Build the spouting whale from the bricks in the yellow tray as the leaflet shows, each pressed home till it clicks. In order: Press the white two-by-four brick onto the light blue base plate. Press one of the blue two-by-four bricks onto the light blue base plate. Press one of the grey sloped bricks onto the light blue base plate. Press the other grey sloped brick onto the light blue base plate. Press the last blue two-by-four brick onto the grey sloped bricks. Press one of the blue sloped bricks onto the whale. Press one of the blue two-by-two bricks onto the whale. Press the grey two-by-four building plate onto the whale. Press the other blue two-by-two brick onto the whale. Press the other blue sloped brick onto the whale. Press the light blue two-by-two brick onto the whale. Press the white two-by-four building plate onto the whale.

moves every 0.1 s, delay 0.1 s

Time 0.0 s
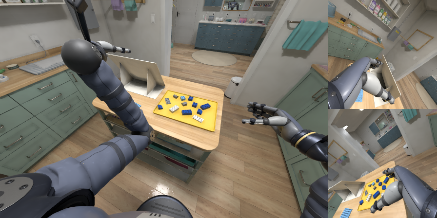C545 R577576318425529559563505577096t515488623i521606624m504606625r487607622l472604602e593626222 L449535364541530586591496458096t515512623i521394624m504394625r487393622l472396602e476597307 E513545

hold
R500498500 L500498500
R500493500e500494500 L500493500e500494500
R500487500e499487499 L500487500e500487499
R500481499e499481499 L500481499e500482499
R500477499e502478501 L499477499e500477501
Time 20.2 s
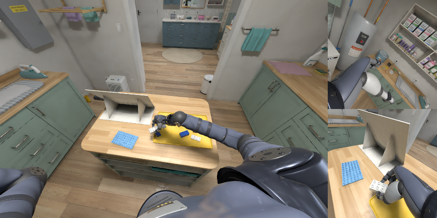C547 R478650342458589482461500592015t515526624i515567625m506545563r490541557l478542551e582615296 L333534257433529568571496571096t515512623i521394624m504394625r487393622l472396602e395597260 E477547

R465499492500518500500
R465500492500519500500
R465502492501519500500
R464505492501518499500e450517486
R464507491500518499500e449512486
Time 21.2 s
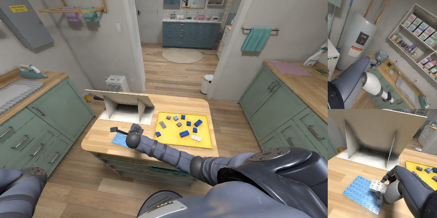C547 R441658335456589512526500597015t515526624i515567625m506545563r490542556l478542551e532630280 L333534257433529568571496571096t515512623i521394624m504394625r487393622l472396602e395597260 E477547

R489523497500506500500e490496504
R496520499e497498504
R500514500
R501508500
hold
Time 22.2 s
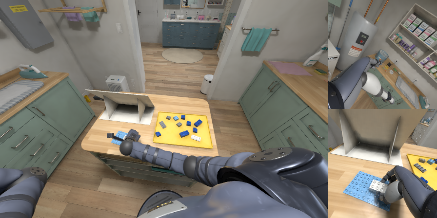C547 R438668334456589514531500595015t515526624i515567625m506545563r490542556l478542551e530629282 L333534257433529568571496571096t515512623i521394624m504394625r487393622l472396602e395597260 E477547

R500503501e502498507 L500500500
R500503500
R501503500
R500503499
R500504500
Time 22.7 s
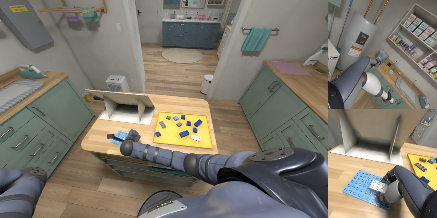C547 R438669334456589514531500595015t515526624i515567625m506545563r490542556l478542551e530628283 L333534257433529568571496571096t515512623i521394624m504394625r487393622l472396602e395597260 E477547

R500505500
R501506499
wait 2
R500506500t500519495i503480494r500501500
R500507500t502527491i505473490
R501508499t502528491i505472490
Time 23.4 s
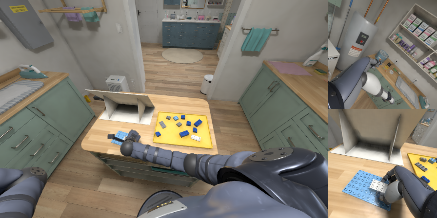C547 R438669334456588515530500595015t515526624i515567625m506545563r490543556l478542551e530628284 L333534257433529568571496571096t515512623i521394624m504394625r487393622l472396602e394597260 E477547

R501510499
R500512500i502472489
R500516499
R500520499
R501522498
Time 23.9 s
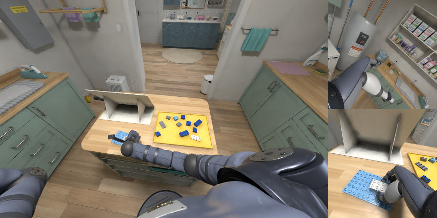C547 R437671335455588515530499595014t516526624i515566625m506545562r490543556l478542551e530629283 L333534257433529568571496571096t515512623i521394624m504394625r487393622l472396602e394597261 E477547

R501518498
hold
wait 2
R500513499t500514496i502485496
R500509499t500499500i500499500
R500505500t500498500i500501500
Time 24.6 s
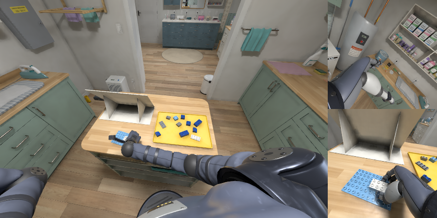C547 R438671334455588515530499595015t518526624i516567625m506545562r490543556l478542551e530629283 L333534257433529568571496571096t515512623i521394624m504394625r487393622l472396602e394597260 E477547

R500501500t500497500i500502500
R499500500t500497500i500504500
R499499500t499493500i500509500m500499503r500499502l500499501
R500492500t498493500i499510500m500499507r500498504l500500503e501498504
R502484500m500499509r500499503l500499504e503498506
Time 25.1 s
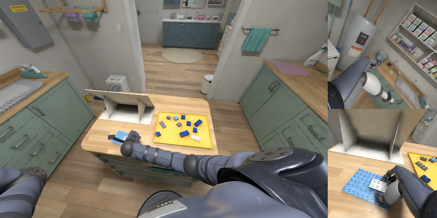C547 R438670334456589514531500595026t517519624i516576625m506544565r490542558l478541552e530628283 L333534257433529568571496571096t515512623i521394624m504394625r487393622l472396602e395597260 E477547

R507477501500499500500i499502500r500499507
R515473502499497499500m500500505r500499505l501498505
R528474503499494498500r500499505
R539478504500492498500i500499500m500500502
R546483505500490497500t499500500l500500502e549497512
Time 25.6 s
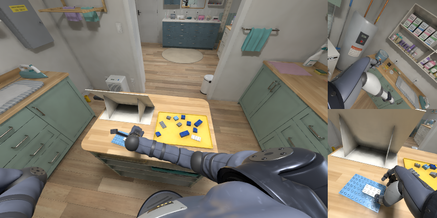C547 R450657335457590510523500597029t516516624i515578625m506543574r490540565l479539558e542629287 L333534257433529568571496571096t515512623i521394624m504394625r487393622l472396602e395597260 E477547

R548487506499489497500r500500501l500500501e553493513
R550490506499490497500e555489510
R550493505499490497500e556486508
R550495505500489497500e556481506
R550496505500489497500e557477504
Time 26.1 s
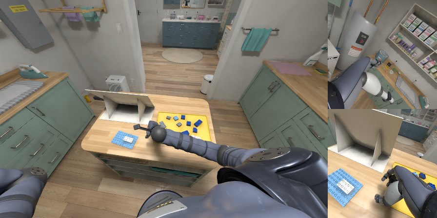C547 R476652338461592502503500600029t515516624i515577625m506543574r490540566l479539559e572622292 L333534257433529568571496571096t515512623i521394624m504394625r487393622l472396602e395597260 E477547

R551497505500490497500e556471503
R551499505500490497500
R550500505500489497500
R550502505500489497500
R550503505500490497500
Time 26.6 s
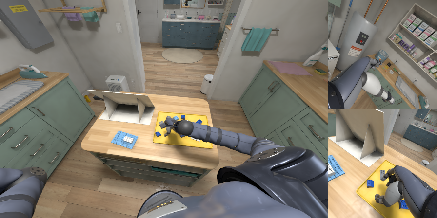C547 R504651340467594495483500599029t515516624i515577625m506543574r490540566l479539559e601603292 L333534257433529568571496571096t515512623i521394624m504394625r487393622l472396602e395597260 E477547

R549504505500490497500
R545506505500490497500
R540507504501491497500
R534508503501493498500
R528509503500495499500
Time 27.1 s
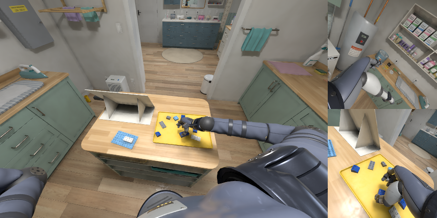C547 R527655342473596491467500594029t515516624i515577625m506543574r490540566l479539559e616581290 L333534257433529568571496571096t515512623i521394624m504394625r487393622l472396602e394597260 E477547

R519511502500497499500
R511510501500498499500
R506506500
R502502500
hold
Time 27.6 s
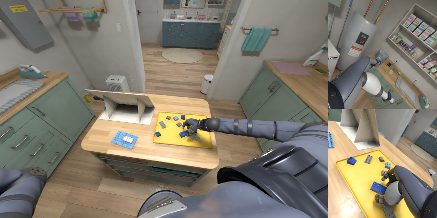C547 R534658343475596490464500593029t515516624i515577625m506543574r490540566l479539559e618577289 L333534257433529568571496571096t515512623i521394624m504394625r487393622l472396602e395597260 E477547

hold
R500507505500499500500
R500513510
R500516509
R500516506501500500500
R500515502
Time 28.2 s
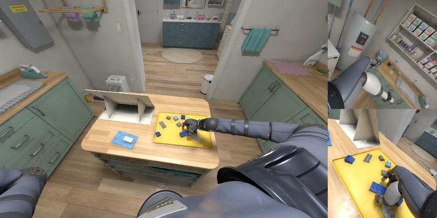C547 R534664346475596490463500593029t515516624i515577625m506543574r490540566l479539559e616583290 L333534257433529568571496571096t515512623i521394624m504394625r487393622l472396602e395597260 E477547

R500513500
R500510500
R500507500
R500504500
hold
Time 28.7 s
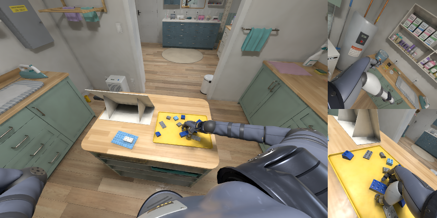C547 R534670347475596490463500593029t515516624i515577625m506543574r490540566l479539559e614586289 L333534257433529568571496571096t515512623i521394624m504394625r487393622l472396602e395597260 E477547

hold
hold
Rt500504500i500495500
hold
Rt500504500
Rt500504500i500495500
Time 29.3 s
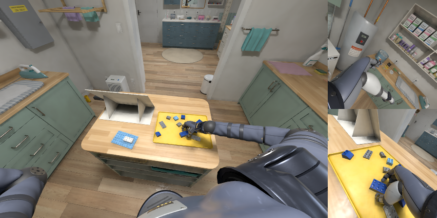C547 R534670347475596490463500593024t515520624i515573625m506543574r490540566l479539559e614586289 L333534257433529568571496571096t515512623i521394624m504394625r487393622l472396602e395597260 E477547

R500500500
Rt500503500i500496500
Rt500503500i500495500
Rt500503500
Rt500503500i500495500
Ri500497499
Rt500508498i501491497m500500498r500500498l500500498
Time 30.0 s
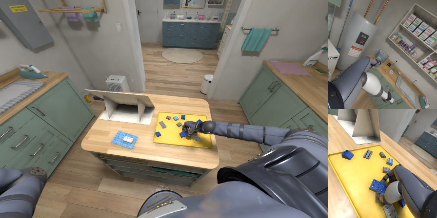C547 R533670347475596490463500593017t515523624i515567626m506543574r490540566l479539559e614586289 L333534257433529568571496571096t515512623i521394624m504394625r487393622l472396602e395597260 E477547

Rt501514497i502486496m500500497r500500497
R500495500t501515496i502486496m500500497l501500497
R499487500t501516496i502486496m500500497r500500497
R494479500500501500500m500500497r500500497l501501498
R485475499500503500500m500500497l501500498e500494505
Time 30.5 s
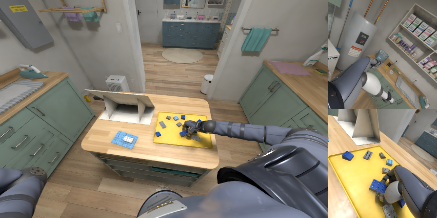C547 R533666347475596490463500593015t515525624i515566625m507544570r490540563l479539556e615584290 L333534257433529568571496571096t515512623i521394624m504394625r487393622l472396602e395597260 E477547

R474475498500505500500m500500497r500500497l500500498
R463477497500506500500
R455481496499507500500m500500497r500500497l500500498
R451485497500508500500
R450488497500509500500m500500497r499501498l500501498
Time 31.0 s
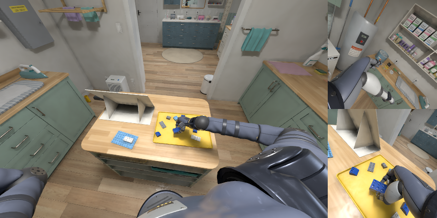C547 R515654345474596493473500596015t515525624i515566625m507544566r491540559l479540553e605597293 L333534257433529568571496571096t515512623i521394624m504394625r487393622l472396602e395597260 E477547

R450490497500509500500
R450492497500509499500
R449495496500509499500m500501499r500501499l500501499e445532511
R448496496500509500500e443527510
R449497496500509500500e442523507
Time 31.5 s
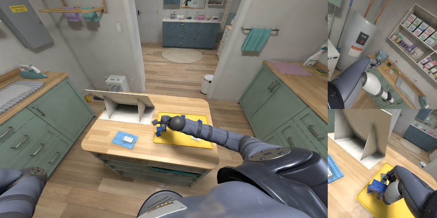C547 R488650344474596497490500600016t515525624i515566625m507544563r490541557l478541552e577616298 L333534257433529568570496571096t515512623i521394624m504394625r487393622l472396602e395597260 E477547

R449498496500509500500r500502499e441518504
R449499497501509500500e441513502
R449501496501509500500e441508501
R449503496500509500500
R450504497500509500500
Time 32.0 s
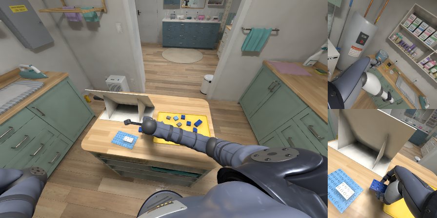C547 R460650342473596502508500600016t515525624i515566625m507545563r490543556l478541551e545622299 L333534257433529568570496571096t515512623i521394624m504394625r487393622l472396602e395597260 E477547

R450505496500509500500
R450508496500509500500e446491495
R451511496501508500500e450482503
R456514497501508500500e455477508
R463517497500507500500e460476506
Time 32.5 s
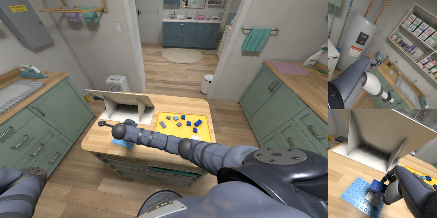C547 R433654340474596507523500597016t515525624i515566625m507545563r490543556l478541551e516615299 L333534257433529568570496571096t515512623i521394624m504394625r487393622l472396602e395597260 E477547

R472519498500505501500e469480502
R483520499500503501500e479486500
R492519500500502500500e487491500
R498516500e494495501
R500510500e498498501
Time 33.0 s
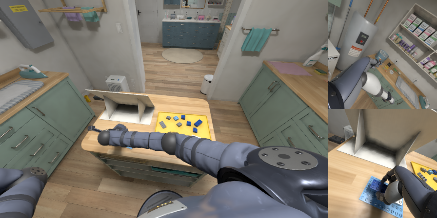C547 R421665339475596509531499595016t515525624i515566625m507545563r490543556l478541551e505608299 L333534257433529568571496571096t515512623i521394624m504394625r487393622l472396602e395597260 E477547

R501505500
hold
hold
hold
R502501500
R503503500e502499504
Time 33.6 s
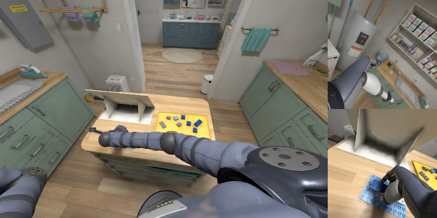C547 R422667339475596509531500595016t515525624i515566625m507545563r490543556l478541551e505608299 L333534257433529568571496571096t515512623i521394624m504394625r487393622l472396602e395597260 E477547

R502504500e501497505
Re500496504
R500502500
R500502500e499496503
R500503500e499495504
